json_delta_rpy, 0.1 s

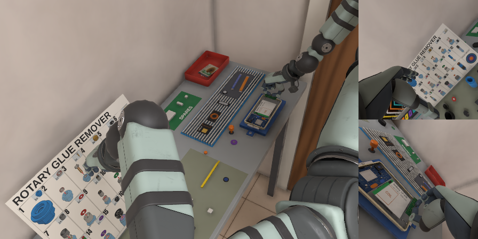R 370 -383 47, 1 0 -100, 100 -5 1, 0, tips 15 30 91, 15 47 92, 5 38 53, -8 36 47. L 467 292 330, 0 0 -100, -100 0 0, 81, tips 13 10 103, 18 -89 104, 3 -89 105, -11 -90 102. Base. Camera 90 513 879, 45 -54 -71, -83 -54 -11

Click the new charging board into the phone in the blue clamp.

{"right": {"position": {"x": -0.3, "y": -2.6, "z": -6.0}, "rotation": {"roll": -0.2, "pitch": 0.2, "yaw": 0.8}}}
